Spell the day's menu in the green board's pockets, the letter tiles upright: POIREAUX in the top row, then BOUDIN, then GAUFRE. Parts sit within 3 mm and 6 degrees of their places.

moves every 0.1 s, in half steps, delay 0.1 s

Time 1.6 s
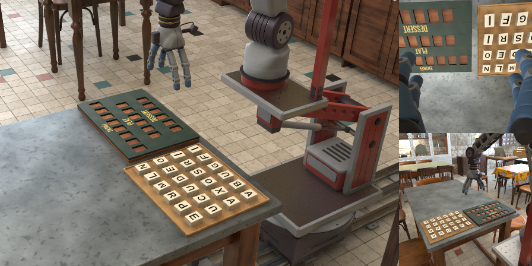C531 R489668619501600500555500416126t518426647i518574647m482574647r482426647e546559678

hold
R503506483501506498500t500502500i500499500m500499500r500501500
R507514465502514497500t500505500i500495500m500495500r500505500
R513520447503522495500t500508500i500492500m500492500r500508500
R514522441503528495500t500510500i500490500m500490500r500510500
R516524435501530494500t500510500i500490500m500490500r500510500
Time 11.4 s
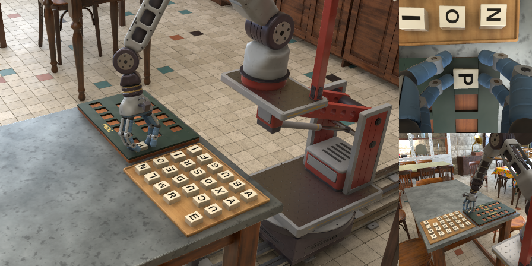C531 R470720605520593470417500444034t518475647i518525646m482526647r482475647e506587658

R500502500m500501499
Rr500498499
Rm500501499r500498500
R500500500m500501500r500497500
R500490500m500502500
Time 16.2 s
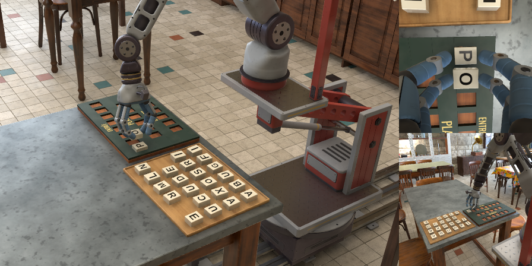C531 R465714613513595472417495445034t518475646i518525646m482526647r482474647e509581663

R496514507
R499502502
R500500500m500497499
hold
hold
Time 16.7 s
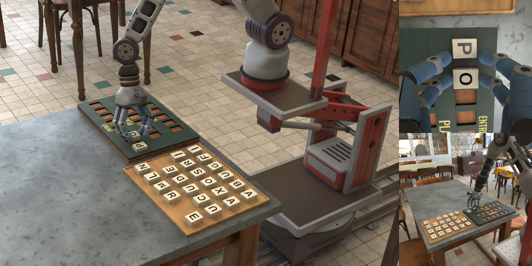C531 R464717615512595472417494445034t518475646i518525646m482526647r482474647e507583664

R500506500m500497499
R498510499
R500512500
R502510501
R499510502496500491500r500504500
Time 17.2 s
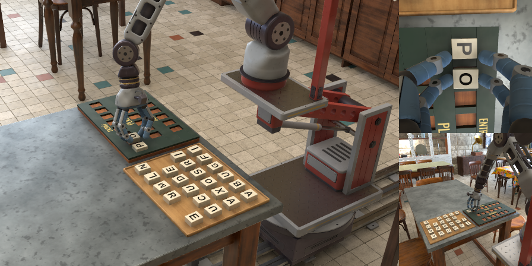C531 R464718615512595472417494445034t518475646i518525646m482526646r482474647e506583663

R495510501494500483500m500496500
R495506501495500485500
R497502501r500504499
hold
hold
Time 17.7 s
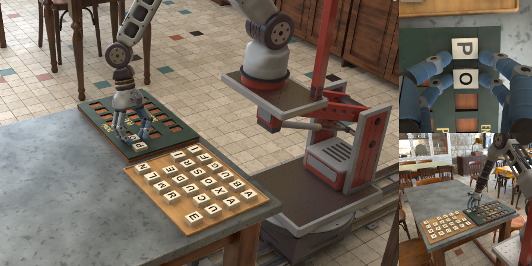C531 R464720615520593469416500445034t518475646i518525646m482526647r482474647e502587664

hold
Rm500496499
Rt500496500i500504500m500500499r500500499
Rm500501499r500499499
Rt500497500m500501499r500498500
Rm500501499r500498500
Rr500498500
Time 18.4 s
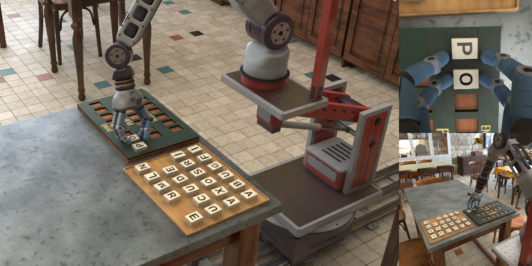C531 R464720615519593469416499445041t518471646i518528646m482527646r482474646e502587664

Rm500502500r500497500
R502490501m500502501r500497501
R503474499
R520464491
R547464477r500501500
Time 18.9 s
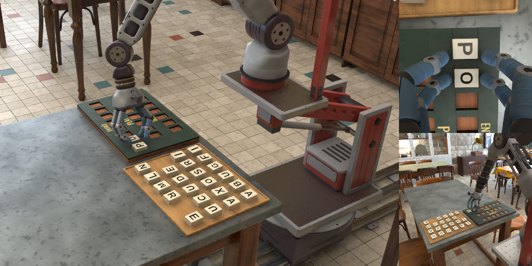C531 R464718615519593469416499445042t518471646i518529646m482529647r482471647e503585664

R570472465501502498500r500501500
R580484459503502499500
R584496457502502501500
R586498458502502501500
R585504460
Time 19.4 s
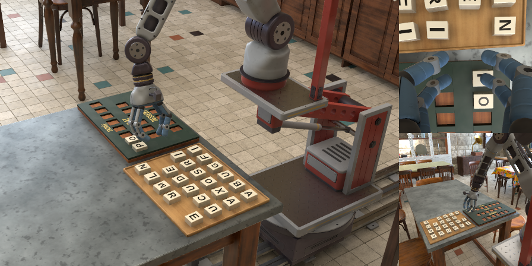C531 R480712607519594470416500446042t518471646i518529646m482529647r482471647e514578661

R583510459500502500500
R568520464500502500500
R547526477
R522524490
R509514496
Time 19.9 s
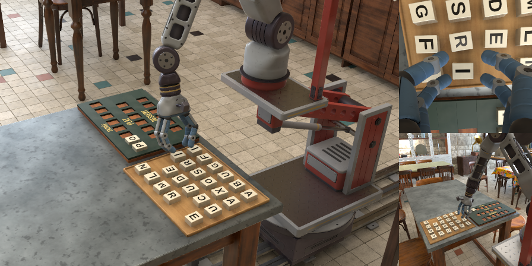C531 R498715598518594471415500448042t518471646i518529646m482529647r482471647e523577654

R501504498500500500500
R498500499
hold
hold
hold
R500508500
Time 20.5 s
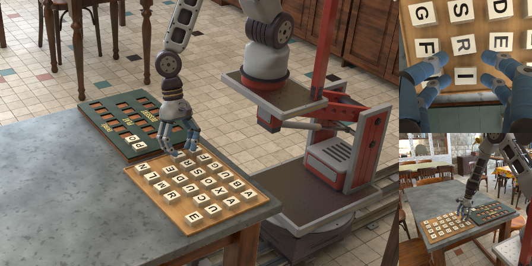C531 R499717598518594471415500448042t518471646i518529646m482529647r482471647e522578653

R502516501
R502524501
R499524502
R500518500
R500506500
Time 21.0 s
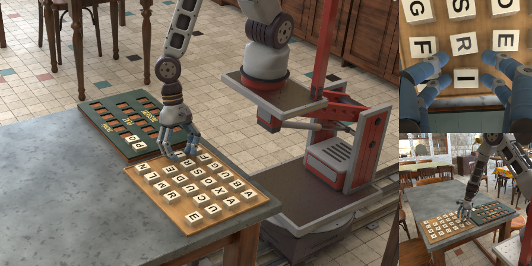C531 R499722598518594471415500448042t518471646i518529646m482529647r482471647e520580651

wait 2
Rt500501500i500498500m500498500r500502500
Ri500499500m500499500r500501500
Rt500504499i500494499m500493499r500507499
Rt500501500i500499500m500499500r500501500
Rt500501500i500499500m500498500r500502500
Rt500504499i500494498m500493498r500507498
Rt500509498i500487497m500486496r500514496
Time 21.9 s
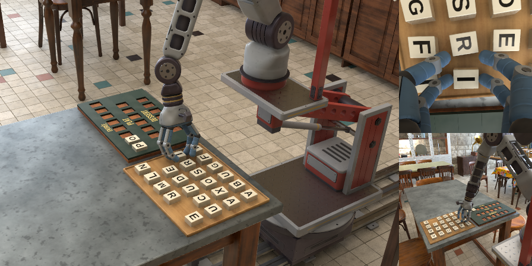C531 R499722598518594471415500448037t518473646i518526646m482527647r482474647e520581650

Rt500510497i500485496m500483495r500517495
R500496500t500498502i500505502m500500501r500499501
R500478500t500494502
R495458504
R474450517501500503500
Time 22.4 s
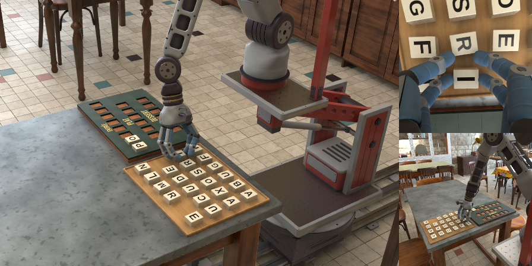C531 R499721598518594471415500448028t518477646i518521646m482526647r482474647e521580651

R447456534501498503500
R428472546501498503500m500498499r500501499
R421488550501498503500
R420498552501498505500
R419500554
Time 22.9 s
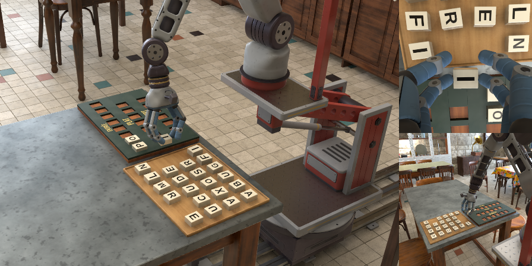C531 R486712606516594471415498447034t518475646i518525647m482526647r482474647e519576660

R417500553501498505500r500502500
R417502553m500498500
R421506550501498505500
R425514548r500503499
R447524534
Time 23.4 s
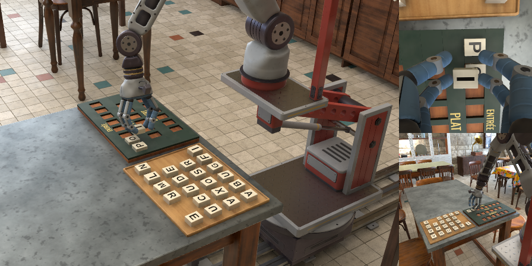C531 R465712619513595472416495445034t518475646i518525647m482526647r482474647e509579667

R469528521501500503500m500498499
R489520507
R496506502501500503500
R500500500m500497499
Rr500503500
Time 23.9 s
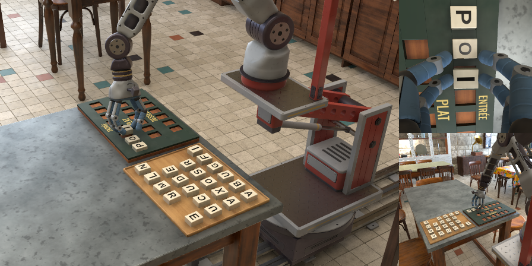C531 R458717624512595472417494445034t518475646i518525647m482526647r482474646e503583669

hold
hold
Rm500497500
R500502500
R500506500
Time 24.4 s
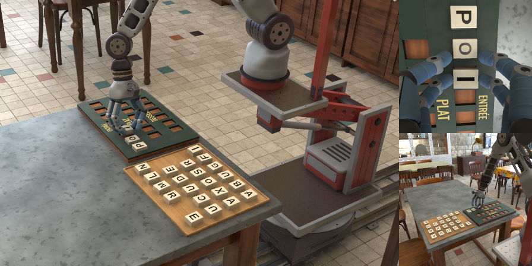C531 R458717624511595472417494445034t518475646i518525647m482526646r482474647e503583669

R500510500
R503510499
R502510501499498495500r500504499
R497510501495498485500
R492510502494500483500
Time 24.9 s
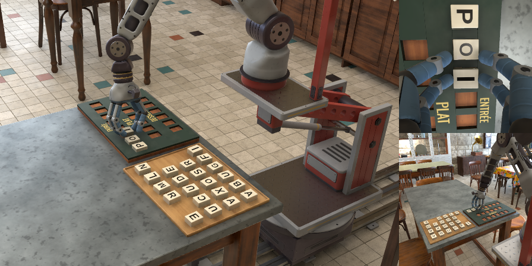C531 R458719624512595472417495445034t518475646i518525647m482526647r482474647e502584668

R495504501496500488500m500496499
hold
hold
Rt500498500i500502500m500498499r500501499
Rt500496500i500504500m500500499r500499499
Rm500501499r500498499
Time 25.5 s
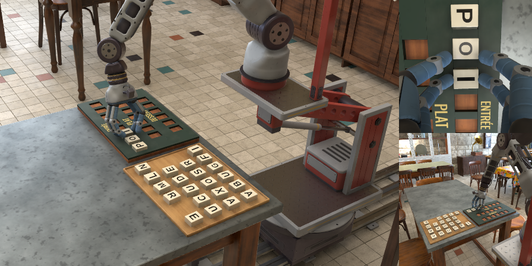C531 R457720624521593469417500444035t518475646i518525647m482526647r482475647e498588669

Rm500501499
Rm500502500r500498500
Rr500498501
R500496500m500502501
R503482499
R508468495
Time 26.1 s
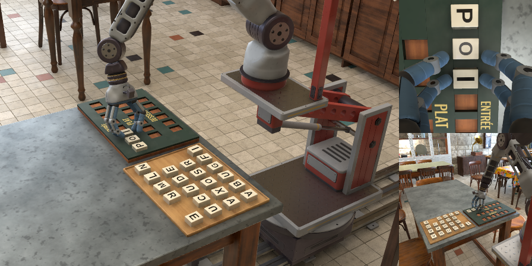C531 R457720624521593469417500444042t518471646i518529647m482528646r482471646e498587669

R531462476
R555468458502498501500
R573478444502496501500
R578490440502494501500
R582498437
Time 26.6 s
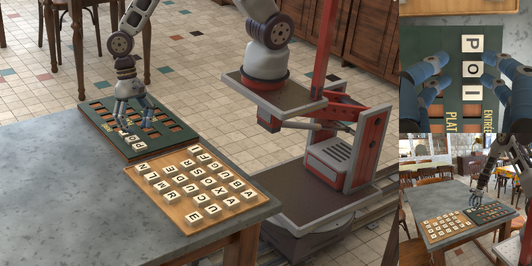C531 R467712617520593470418500443042t518471646i518529647m482529647r482471647e507581667

R583500440500496500500
R581500439500496500500
R581500439500494500500
R581500439
R580502441500496500500
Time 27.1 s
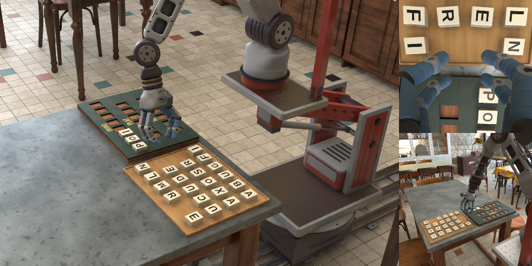C531 R487712602521594472420500440042t518471646i518529647m482529647r482471647e518578658

R577506441500496500500
R572514445500496500500
R551522461500496500500
R531526476
R511518490500498500500
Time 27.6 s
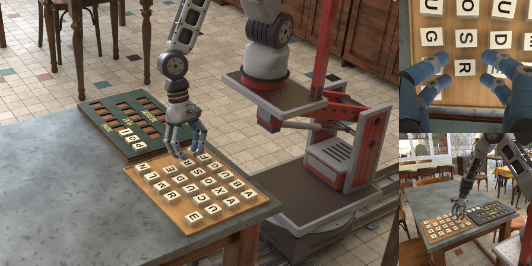C531 R506715589521594473422500437042t518471646i518529647m482529647r482471647e526578649

hold
hold
hold
R500510500
R498518499
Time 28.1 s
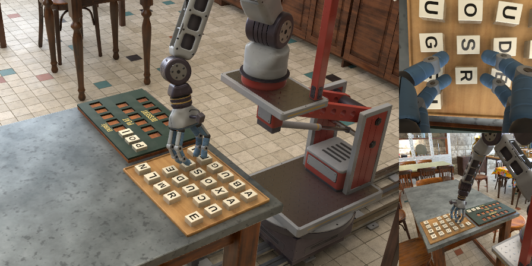C531 R507717587521594474423500437042t518471646i518529647m482529647r482471647e526580647

R498526499
R497524501
R499518502
hold
hold
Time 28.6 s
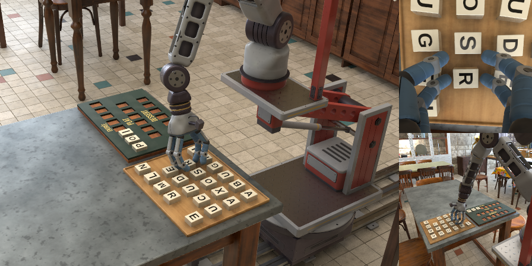C531 R507722587521594474423500437042t518471646i518529647m482529647r482471647e524583644

Rt500501500i500498500m500498500r500502500
Rt500501500i500499500m500499500r500501500
Rt500504500i500493499m500493499r500506499
Rt500501500i500499500m500499500r500501500
Ri500499500m500499500r500501500
Rt500504499i500494498m500493498r500507498
Rt500509497i500487496m500486496r500514496
Rt500511497i500484495m500483495r500517495
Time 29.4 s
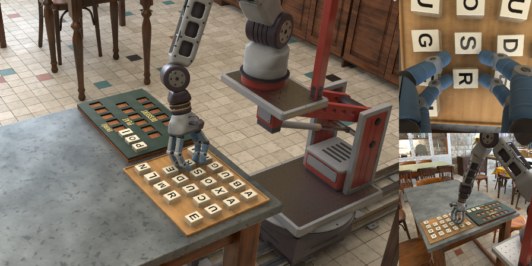C531 R507722587521594474423500437031t518475646i518523645m482525646r482474646e524583644

R500498500t500497502i500505502m500501501r500500501
R500480500t500493503
R496460502
R476448521500502500500t500498500
R452454541501502503500
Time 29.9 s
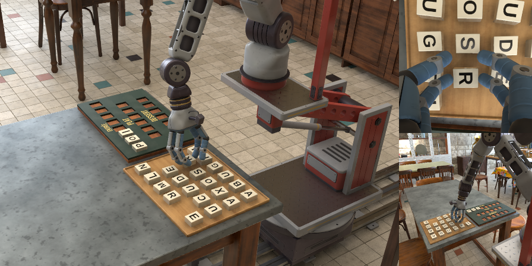C531 R506717588521594473423500436033t518475647i518524646m482526647r482474647e525581646

R433470558501504503500
R425488562501504503500m500499499
R420498567501504503500r500502499
R420500567501504503500m500498499
R420500567501504503500
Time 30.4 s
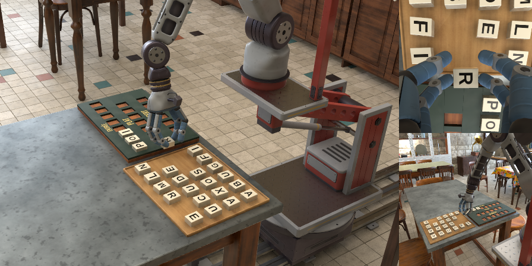C531 R488712602518594473421498439034t518475646i518525647m482526647r482474647e520577657

R422502568501504503500r500502500
R422500568501504505500m500498500
R420500567
R420500567501504503500
R420502567501504503500m500497500r500503499
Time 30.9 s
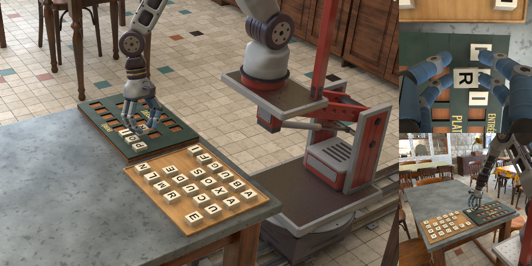C531 R469712619515595472419496442034t518475646i518525647m482526647r482474647e511578666

R426508565502504504500
R433514558502504504500
R452522541501504503500m500497499
R471526525
R488520509501502503500
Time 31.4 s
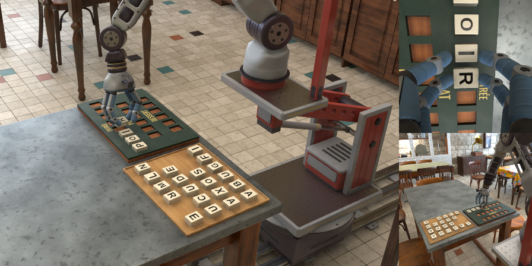C531 R453715633513595472417495444034t518475646i518525647m482526647r482475647e502582674

Rm500497499
hold
hold
R499504502497500498500m500496499
R499508502495500497500
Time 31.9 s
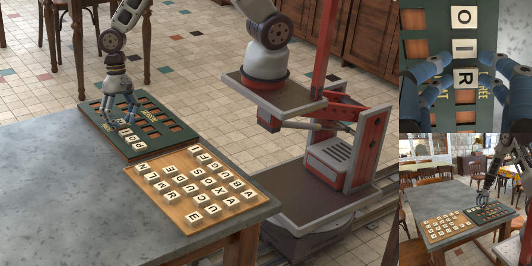C531 R451717633511595472417494445034t518475646i518525647m482526647r482474647e500584674

R501510503
R504508500498500499500
R499510502496500491500
R493510503494500483500
R493508503495500485500r500503500
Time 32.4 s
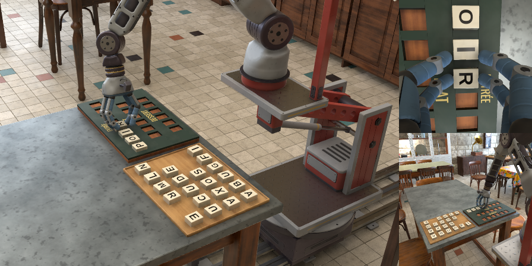C531 R451719634516594469417496445034t518475646i518525647m482526647r482474647e498586674

R498502499497500493500
hold
Rr500504499
hold
Rt500496500i500504500m500500499r500500499
Rm500501499r500499499
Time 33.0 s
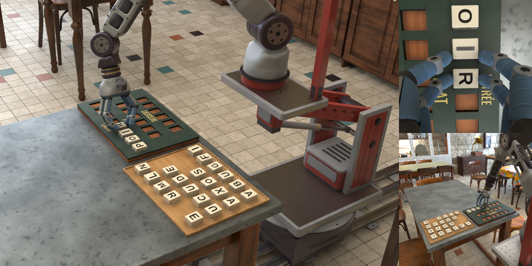C531 R451720634521592467416499445034t518475646i518525647m482525646r482474647e495589675

Rm500501500
Rm500501500r500499500
Rm500502500r500498500
Rm500502500
R500490500r500498501
R501474498
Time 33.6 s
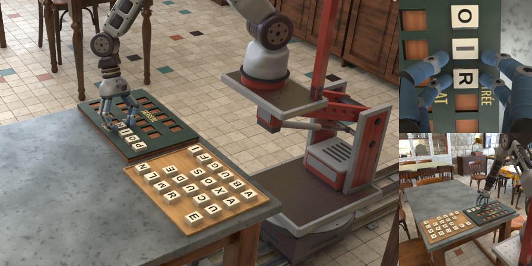C531 R451720634521592467416499445042t518471646i518529647m482528646r482472646e495589675

R512464484
R533464457502500501500
R554472430503502499500
R569484413
R574496404502502501500
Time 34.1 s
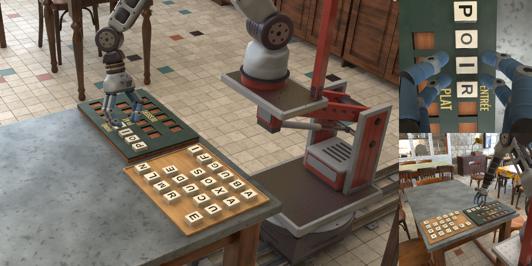C531 R457713626520593468416500446042t518471646i518529647m482529646r482471647e501583672

R577500402
R575498403
R574500404500502500500
R575500403502502501500
R575500403
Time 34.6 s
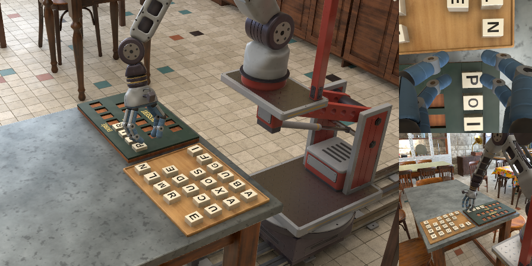C531 R476712602519593469415500447042t518471646i518529647m482529646r482471647e512581659

R570504407502502501500
R564510417
R550520437
R531526460
R514524480500502500500
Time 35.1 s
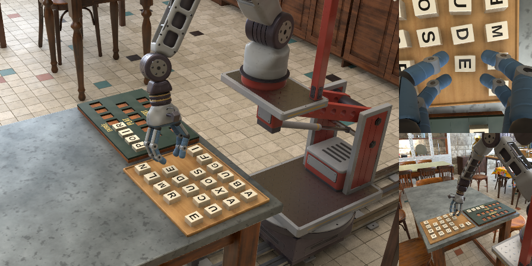C531 R492714581518594471415500448042t518471646i518529647m482529646r482471647e521583646

hold
R501502498500500500500
hold
hold
R499508502
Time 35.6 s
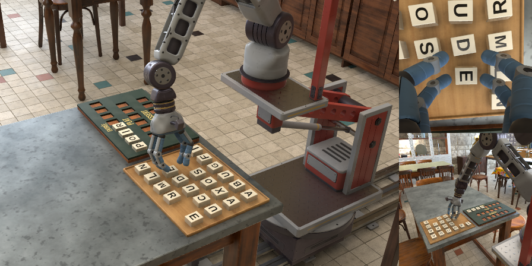C531 R494717578518594471414500448042t518471646i518529647m482529646r482471647e521585643

R500516500
R500524500
R500526500
hold
R500506500
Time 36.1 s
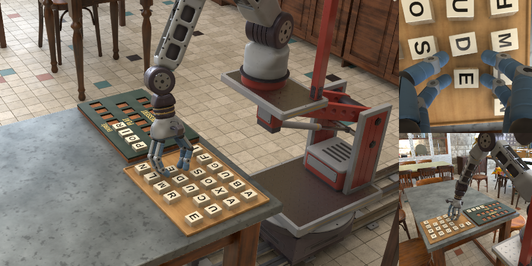C531 R494722578518594471415500448042t518471646i518529647m482529646r482471647e520587642

R500500500
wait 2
Rt500503500i500497500m500498501r500504500
Rt500502500i500497499m500498500r500504499
Rt500506499i500491498m500492499r500509498
Rt500502500i500498500m500498500r500501500
Rt500502499i500497499m500496499r500504499
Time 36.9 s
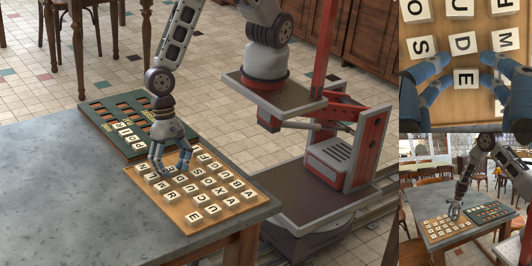C531 R494722578518594471415500448035t518474646i518525646m482527646r482475646e519588641

Rt500499500i500502501m500499500r500500501
Rt500499501i500502501
hold
R500488500m500498500
R500468500r500501499
R490452513
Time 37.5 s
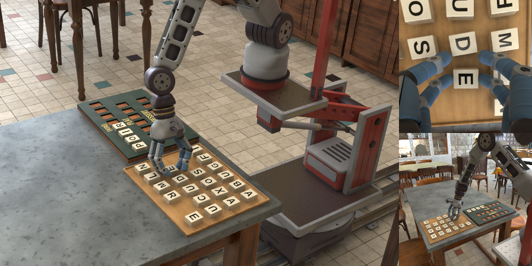C531 R494721578518594471414500448034t518474647i518525647m482526647r482474647e519587642

R473450537501498503500m500498500r500502499
R452462565501498503500
R436480583501498503500
R427494594501498503500
R427500598m500497500
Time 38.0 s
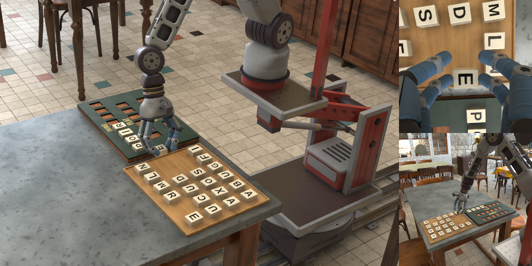C531 R484712592517594471415499447035t518474647i518525647m482526647r482474647e519581652

R427500598501500503500r500503500
R427500598502500504500
R428500597502498504500m500497499r500503499
R428500597502498504500
R427502598501498503500r500503499
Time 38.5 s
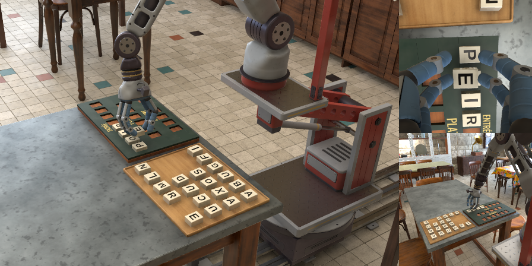C531 R465712616515595472416497446035t518474647i518525647m482525647r482474647e510580665

R427500598501498503500
R428504592500500504500
R437510581502500504500r500504499
R452520565502500504500m500498499
R469526540
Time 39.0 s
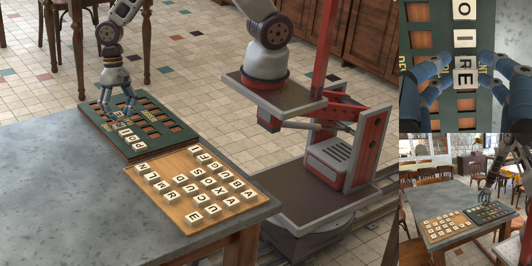C531 R448713639512595472416495445035t518474647i518525647m482525647r482474647e501582677

R486524520501498503500
Rm500497499
hold
hold
R500500500
hold
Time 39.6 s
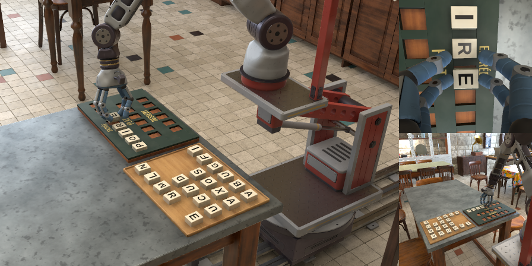C531 R445717643511595472417494445035t518474647i518525647m482526647r482475646e497585679

R500504500500502500500m500496499
R500508500500504500500
R503510499r500504500
R503510499498502499500
R500510500496500491500
R493512503494500483500
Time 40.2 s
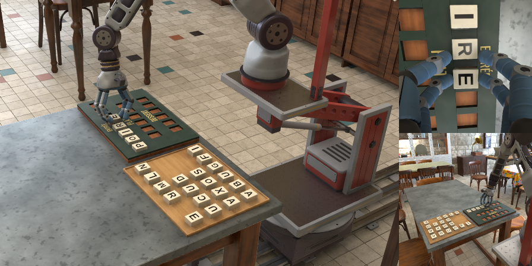C531 R446719643511595472416494446035t518474647i518525647m482526646r482474647e496586679

R493508503496500484500r500504499
hold
hold
hold
Rt500497500i500503500m500499499r500500499
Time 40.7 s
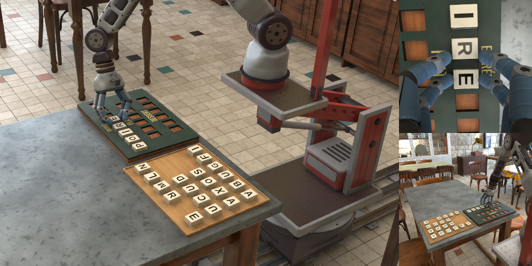C531 R445720643520593469416500446035t518474647i518525647m482526646r482475647e492590680

Ri500504500m500500499r500499499
Rm500501500r500498500
Rm500501500r500498500
Rm500501500
Rm500502500r500498500
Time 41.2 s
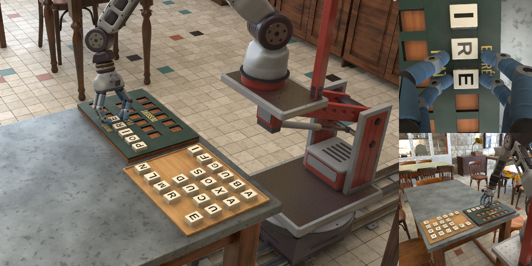C531 R445720643520593469416500446041t518472647i518529647m482527646r482474646e492590680

Rr500498500
hold
R501490498
R502474497
R515464483
R535464461500498500500
